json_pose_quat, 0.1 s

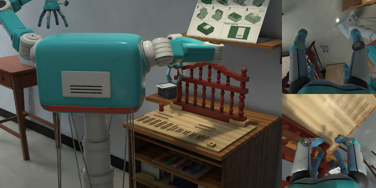R 477 -328 209, -1 0 -100, 70 71 -1, 42, tips 0 -28 123, 28 0 123, 0 28 123, -28 0 123. L 439 312 505, 0 0 -100, 0 -100 0, 126, tips 0 73 123, 73 0 123, 0 -73 123, -73 0 123. Base. Camera -1501 -368 746, 95 11 -30, 11 -99 -1
{"right": {"position": [0.477, -0.328, 0.209], "rotation": [0.003, -0.378, -0.926, 0.003], "gripper": 0.042, "thumb": [0.000, -0.028, 0.123], "index": [0.028, 0.000, 0.123], "middle": [0.000, 0.028, 0.123], "ring": [-0.028, 0.000, 0.123]}, "left": {"position": [0.439, 0.312, 0.505], "rotation": [0.001, 1.000, 0.000, -0.001], "gripper": 0.126, "thumb": [0.000, 0.073, 0.123], "index": [0.073, 0.000, 0.123], "middle": [0.000, -0.073, 0.123], "ring": [-0.073, 0.000, 0.123]}, "base": [0.000, 0.000, 0.000]}

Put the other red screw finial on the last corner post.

{"right": {"position": [0.492, -0.308, 0.176], "rotation": [0.001, -0.305, -0.952, -0.001], "middle": [0.000, 0.027, 0.122], "ring": [-0.027, 0.000, 0.122]}, "base": [0.000, 0.000, -0.001]}
